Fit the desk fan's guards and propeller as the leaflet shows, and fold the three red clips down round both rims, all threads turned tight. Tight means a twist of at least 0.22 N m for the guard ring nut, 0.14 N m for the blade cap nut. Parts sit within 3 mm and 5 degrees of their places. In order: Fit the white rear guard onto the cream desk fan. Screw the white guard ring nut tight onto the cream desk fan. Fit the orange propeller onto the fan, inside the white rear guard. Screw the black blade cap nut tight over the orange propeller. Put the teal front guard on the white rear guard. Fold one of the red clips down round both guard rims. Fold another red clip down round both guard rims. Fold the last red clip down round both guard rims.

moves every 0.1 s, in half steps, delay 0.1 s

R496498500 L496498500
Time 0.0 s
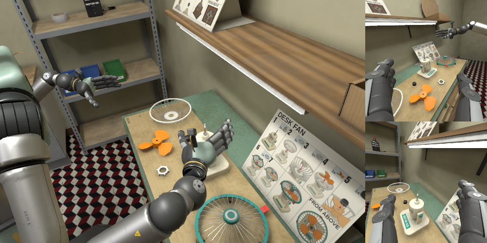C538 R504626395519507598596479483126t500425645i523574647m500574647r477574647e421644305 L404636481590506458457521412126t500576645i523426647m500426647r477426647e282661476

B501496494
L498500500 B503485480
B505471462
B507461449
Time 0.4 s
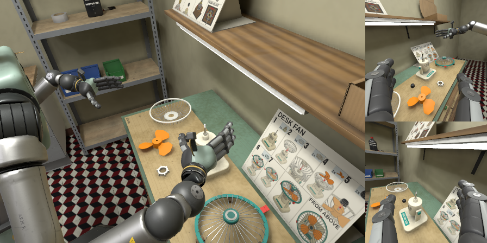C538 R505625388523508597595479479126t500425645i523574647m500574647r477574647e421644301 L409636477589506454454520414126t500576645i523426647m500426647r477426647e286661476

B508456442
B508457444
B506465454
B504478470
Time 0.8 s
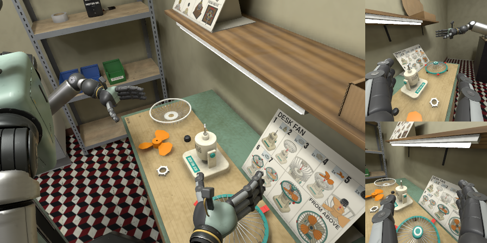C538 R517627345539507592591480463126t500425645i523574647m500574647r477574647e416644277 L437636449580507440440521423126t500576645i523426647m500426647r477426647e312661472

B501492487
hold
hold
hold
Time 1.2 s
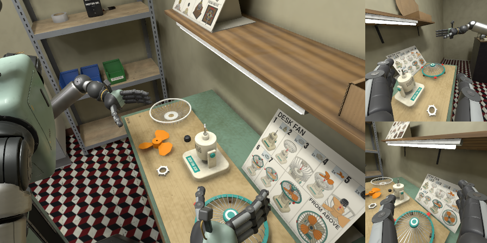C538 R515626337542507590589479460126t500425645i523574647m500574647r477574647e413644269 L440636444577507437437521425126t500576645i523426647m500426647r477426647e320660469

hold
hold
R498498498
hold
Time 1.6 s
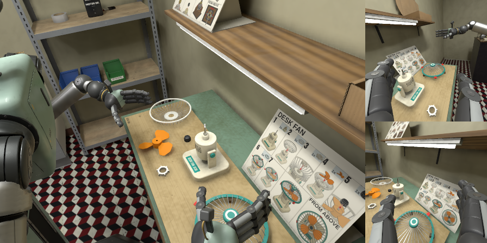C538 R516626337542507590589480460126t500425645i523574647m500574647r477574647e413644269 L440636444577507437437521425126t500576645i523426647m500426647r477426647e320661470

hold
hold
hold
Lt500505497i500495497m500495497r500495497
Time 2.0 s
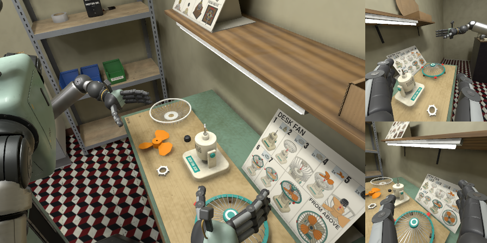C538 R516626337542508590589480460126t500425645i523574647m500574647r477574647e414644269 L440636445577507437437521425126t500576645i523426647m500426647r477426647e320661470

Lt500515491i500485492m500485492r500485492
Lt500522484i500478487m500478487r500478487
Lt500523482i500478485m500478485r500478485
Li500485489m500485489r500485489
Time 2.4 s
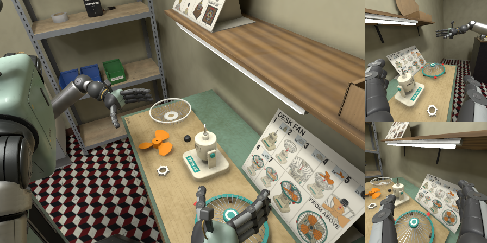C538 R516626337542507590589480460126t500425645i523574647m500574647r477574647e414644269 L440636445577507437437521425126t500590636i523409637m500409637r477409637e320661470

hold
Lt500504496i500496497m500496497r500496497
hold
R498498506498498498500 L498500506t500497502i500502501m500502501r500502501
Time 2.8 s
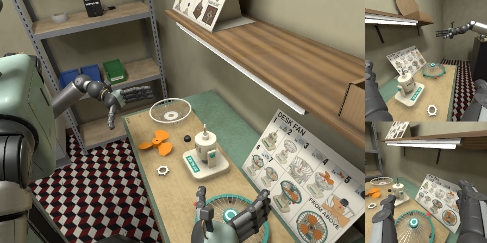C538 R516626337542507590589480460126t500425645i523574647m500574647r477574647e414644269 L440636445577507437437521425126t500602625i523398629m500398629r477398629e320661470

R500500528495494492500 L502508524506500504500t500494506i500507504m500507504r500507504
R504500556489490485500 L509518547511500509500t500491508i500510506m500510506r500510506
R505500591482486477500 L517530571519500515500t500489509i500511507m500511507r500511507
R504500611474482470500 L522538590525500520500t500496503i500503502m500503502r500503502
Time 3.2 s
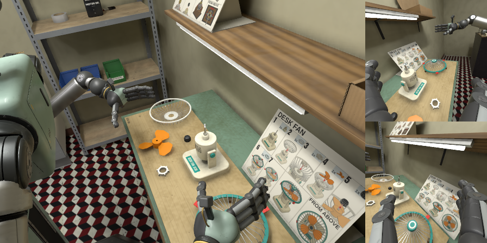C538 R517626346538510592589470466126t500425645i523574647m500574647r477574647e417643269 L442639451577514437436522426126t500596631i523406634m500406634r477406634e321659475

R500502616470480466500 L523544600530502526500t500487508i500507504m500507504r500507504
R494502612469478462500 L523544598534502529500t500499501i500501500m500501500r500501500
R489502601469478462500 L523544596538504531500t500500501i500503501m500503501r500503501
R484504589471480462500 L522542590538504531500t500491505i500507504m500507504r500507504e544396609
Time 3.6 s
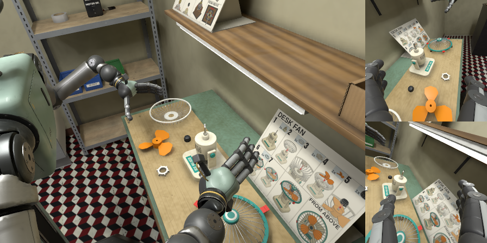C538 R516628371527521594581442490126t500425645i523574647m500574647r477574647e431637270 L447650473570543443430525433126t500589636i523412637m500412637r477412637e329648497

R485504575473482464500 L522540584536504531500t500500501i500500501m500500501r500500501e538372605
R484506561474484466500 L519538576534504529500t500493504i500502501m500502501r500502501e546380584
R484508549476484468500 L517538575532502528500t500504498i500497499m500497499r500497499e564424551
R487510543476484470500 L515540573530504528500t500503498
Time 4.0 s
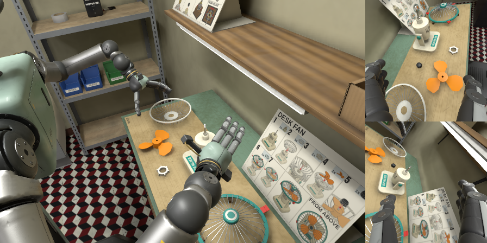C538 R513630386521534592562423514126t500425645i523574647m500574647r477574647e444631272 L451660491554571455421524443126t500586639i523414639m500414639r477414639e339624519

R487508539476486470500 L517538569530506528500
R487510535478486468500 L519540568530506528500e589472515
R488510529478486470500 L519540564528506526500e581448518
R488512523478486470500 L517542563526506526500e579442514
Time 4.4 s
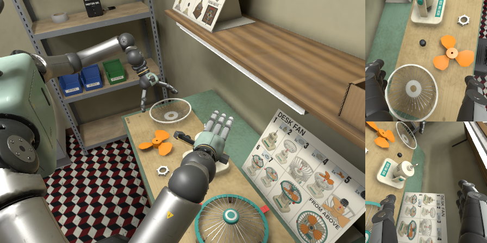C538 R510632395520544587540415534126t500425645i523574647m500574647r477574647e452628276 L455670508535589470415517451126t500589636i523412638m500412638r477412638e356617524

R491514519474486468500 L519548566528506528500e588446504
R493516516472484466500 L521556572528506528500e599452495
R495518512471484464500 L523562574526506528500e602466481
R496522506469484462500 L519566566524506526500e604480471
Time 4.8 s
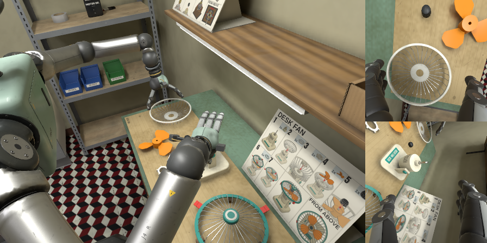C538 R509636399523555580513417554126t500425645i523574647m500574647r477574647e459625281 L459682524514598487410507458126t500589636i523412638m500412638r477412638e374605525

R498522496467482459500 L513560547521506520500e584486472
R503522488467482459500 L506548527513504513500e560492476
R505520480465484461500 L501528508508502507500e535496485
R508520475465484461500 Le517504491
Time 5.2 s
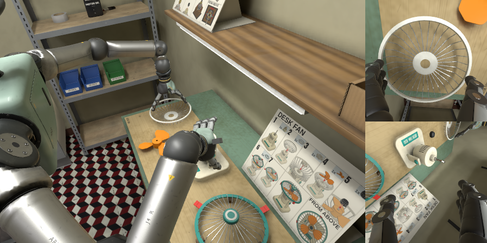C538 R510642398532565569481433572126t500425645i523574647m500574647r477574647e463623284 L461694534500600499408499461126t500589636i523412638m500412638r477412638e391601520

R512520467465484461500
R515522459463484463500
R520520451463486463500
R522518445463486463500
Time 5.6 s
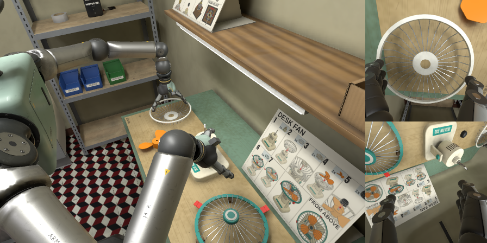C538 R514647390544571555456464582126t500425645i523574647m500574647r477574647e464619283 L461694534500600500408500462126t500589636i523412638m500412638r477412638e392602520

R523518437460486465500
R525514430458486465500
R528514422458488467500 L498498500
R528512416458488469500
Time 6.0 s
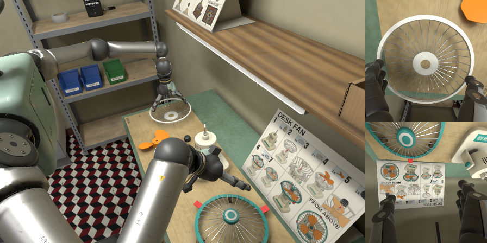C538 R520650375558571539442503581126t500425645i523574647m500574647r477574647e461616278 L461694534500600500408500462126t500589636i523412638m500412638r477412638e392602520

R526510412458488469500
R524510414460490471500
R519508425466492477500
R514504443475494484500
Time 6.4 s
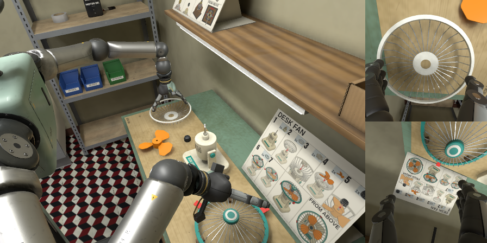C538 R527653356571566523440539570126t500425645i523574647m500574647r477574647e454608267 L461694534500600500408500462126t500589636i523412638m500412638r477412638e393602520

R506500468487498491500
hold
hold
hold
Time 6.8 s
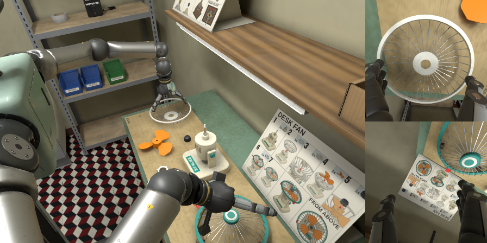C538 R529653350574564519441549565126t500425645i523574647m500574647r477574647e450603263 L461694534500600500408500462126t500589636i523412638m500412638r477412638e393602520

hold
L496498498
R496498498 L496496498
hold
R496498500
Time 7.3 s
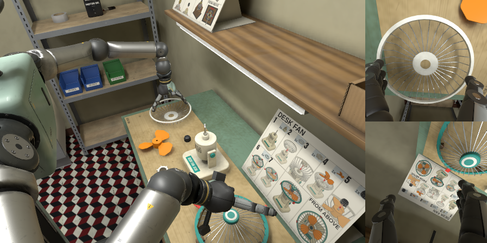C538 R528653350574564519441548565126t500425645i523574647m500574647r477574647e450603263 L461694534500600500408500462126t500589636i523412638m500412638r477412638e392602520

hold
hold
L498512500e510496497
L500526502e517498493
L500532504
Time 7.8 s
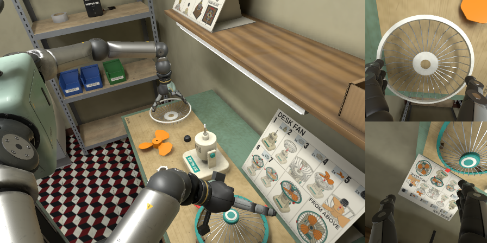C538 R528653350574564519441548565126t500425645i523574647m500574647r477574647e450603263 L461695534500600500408500462126t500589636i523412638m500412638r477412638e393601520

L500534502500500500500
L498532500
L498524500
L496512500
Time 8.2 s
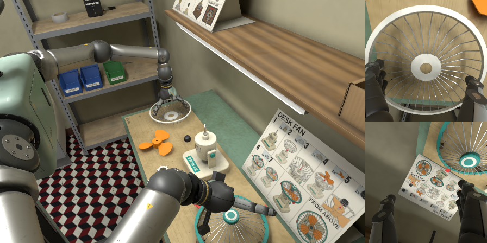C538 R528653350574564519441548565126t500425645i523574647m500574647r477574647e450603263 L461703535499600500408499462126t500589636i523412638m500412638r477412638e395604518

hold
hold
hold
Lt500503498i500498498m500498498r500498498
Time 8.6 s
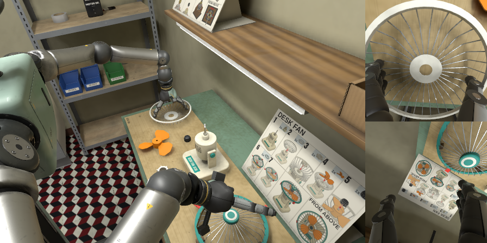C538 R528653350574564519441548565126t500425645i523574647m500574647r477574647e450603263 L461704535499600500408500462126t500589636i523412638m500412638r477412638e395605518

Lt500506495i500494496m500494496r500494496
Lt500509493i500490494m500490494r500490494
Lt500511490i500488492m500488492r500488492
hold
hold
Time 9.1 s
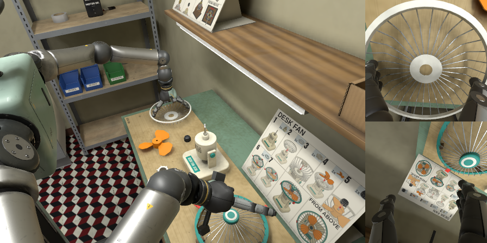C538 R528653350574564519441548565126t500425645i523574647m500574647r477574647e450603263 L461704535499600500408500462126t500597630i523402632m500402632r477402632e395605518

Lt500506494i500495496r500496496
Lt500506494r500495496
Lt500507494i500494495r500495496
Lt500508493i500493494r500494495
L498486498
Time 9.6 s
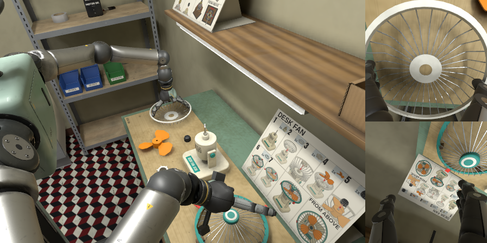C538 R528653350574564519441548565126t500425645i523574647m500574647r477574647e450603263 L461704535499600500408499462126t500598628i523401631m500399629r477401631e395605518

L496460494t500509492i500492494r500493495
L495430480t500510491i500492493r500493494e487462515
L493412457e487440517
L493406435t500512489i500492492r500492492e491426515
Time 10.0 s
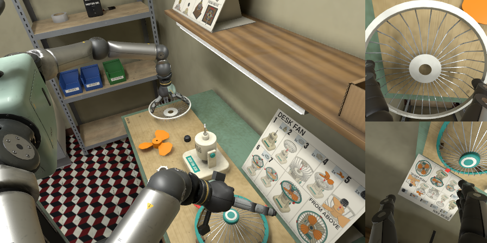C538 R528653351574564519441548565126t500425645i523574647m500574647r477574647e450603263 L461694532500600500408500462126t500598628i523400631m500399629r477400632e393601520

L496410419i500491491e496422506
L498418412t500513488r500491490e508422497
L505422408t500513488i500489490r500490489e523416486
L509426402t500513487i500489489r500490487e532414476
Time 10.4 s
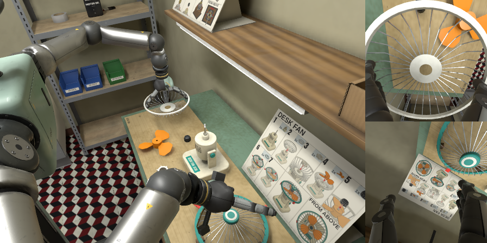C538 R528653350574564519441548565126t500425645i523574647m500574647r477574647e450603263 L461676514500600501408500462126t500599627i523401631m500399629r477401632e391584522

L513428403t500514486i500488488r500489486e534412468
L519432403r500489485e541432463
L525434402t500515485i500487487r500488484e545446459
L531438402t500516484i500486485r500488483e550448451
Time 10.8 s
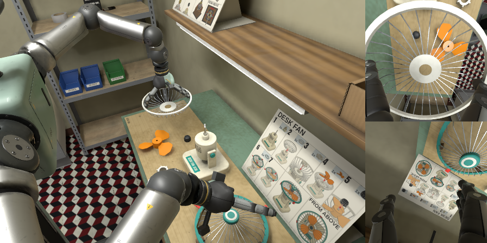C538 R528653350574564519441548565126t500425645i523574647m500574647r477574647e450603263 L465660493500600501408500461126t500598628i523401632m500399629r477400632e397566516

L535442406r500487481e552454446
L543444407t500517483i500486483r500487481e555454436
L549448407i500485482r500487481e558454426
L555452408t500518481i500485481r500487481e560468422
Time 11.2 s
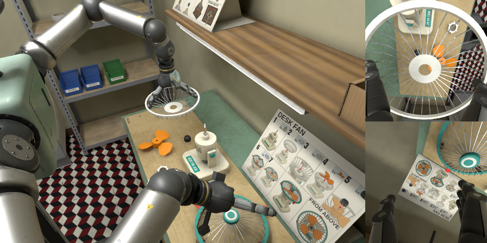C538 R528654350574564519441548565126t500425645i523574647m500574647r477574647e450603263 L474648473499600501408500461126t500598628i523400631m500399629r477400631e408555505

L559456410t500519481i500485480r500488481e560480418
L565464412i500485479r500488481e561490410
L572470415t500520479i500485479r500488481e561498400
L576486421t500521478i500487481r500488482e562510392
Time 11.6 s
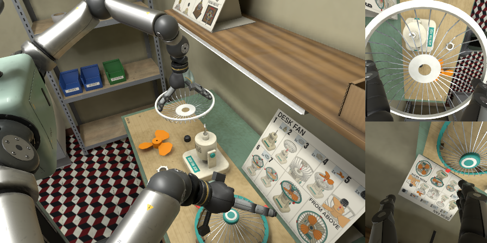C538 R528654350574564519441548565126t500425645i523574647m500574647r477574647e450603263 L489640453499600501408499461126t500597629i523399631m500399629r477399631e421550487

L575504431i500488482r500488482
L564522448i500488482r500488482
L538536473i500488482r500488482
L515532491i500488482r500488482
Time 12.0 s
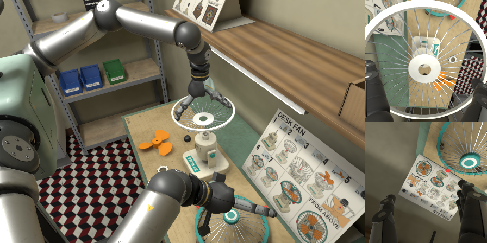C538 R528654350574564519441548565126t500425645i523574647m500574647r477574647e450603263 L505642439499600501408499462126t500597628i523399631m500399629r477399630e434554465

Lt500522478i500488482r500488482
L496500504498500500500i500488482r500488482
Li500488481r500488481
Li500487481r500487481
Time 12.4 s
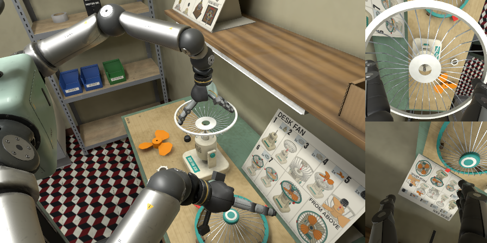C538 R528653350574564519441548565126t500425645i523574647m500574647r477574647e450603263 L506645439499600500408499461126t500598629i523400632m500399629r477400631e436557462

Li500487481r500487481
Li500487481r500487481
L496498502t500521477i500487481r500487481
L496500506i500487481r500487481
L491504515i500487481r500488481
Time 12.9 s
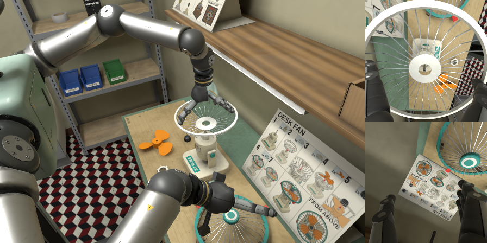C538 R528654350574564519441548565126t500425645i523574647m500574647r477574647e450603263 L506646439499600500408499462126t500598628i523400631m500399629r477400631e436558462

L488512521500500502500i500487481r500488481
L493524516i500488481r500488481
L495534508i500488481r500488481
L496536502i500488482r500488482
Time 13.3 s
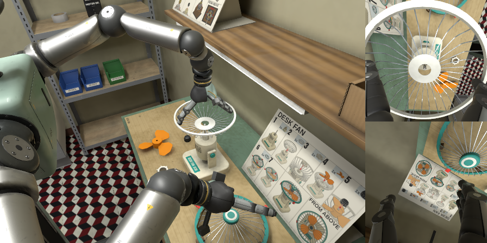C538 R528653350574564519441548565126t500425645i523574647m500574647r477574647e450603263 L505649442498600500408498462126t500597628i523399631m500399629r477399630e436559464

L496536500t500522478i500488482r500489482
L496536502i500488482r500489482
L496536502i500488482r500488482
L496530502i500487481r500488481e504516496
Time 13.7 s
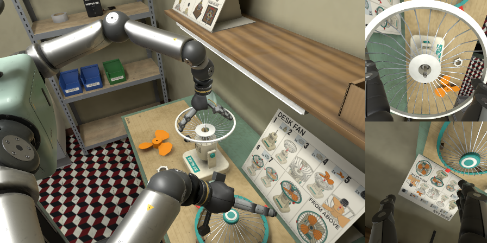C538 R528654350574564519441548565126t500425645i523574647m500574647r477574647e450603263 L505657442498600500408498462126t500598628i523400631m500399629r477399631e437564465

L496524502i500487481r500488481
L498518500t500521478i500487481r500488481
L496516500i500487481r500488481
L496516500i500487481r500488481
